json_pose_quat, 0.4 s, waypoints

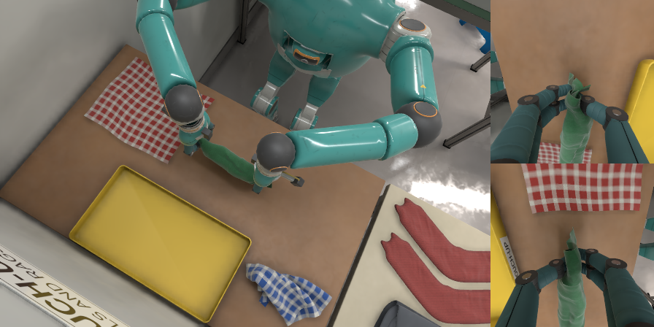R 583 -113 905, -9 1 -100, -100 0 9, 0, tips 0 -7 142, 12 8 144, -12 9 145. L 584 81 906, -8 -1 -100, 100 -1 -8, 0, tips 0 6 142, 12 -8 145, -12 -7 144. Base. Camera 823 101 1669, -31 -10 -95, -49 87 7
{"right": {"position": [0.583, -0.113, 0.905], "rotation": [0.029, 0.706, -0.707, -0.037], "gripper": 0.000, "thumb": [0.000, -0.007, 0.142], "index": [0.012, 0.008, 0.144], "middle": [-0.012, 0.009, 0.145]}, "left": {"position": [0.584, 0.081, 0.906], "rotation": [0.027, -0.710, -0.703, 0.032], "gripper": 0.000, "thumb": [0.000, 0.006, 0.142], "index": [0.012, -0.008, 0.145], "middle": [-0.012, -0.007, 0.144]}, "base": [0.000, 0.000, 0.000]}

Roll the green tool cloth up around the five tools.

{"right": {"thumb": [0.000, 0.005, 0.136], "index": [0.012, -0.002, 0.140], "middle": [-0.012, -0.003, 0.140]}, "left": {"position": [0.584, 0.081, 0.907], "thumb": [0.000, -0.007, 0.135], "index": [0.012, 0.003, 0.140], "middle": [-0.012, 0.004, 0.139]}}
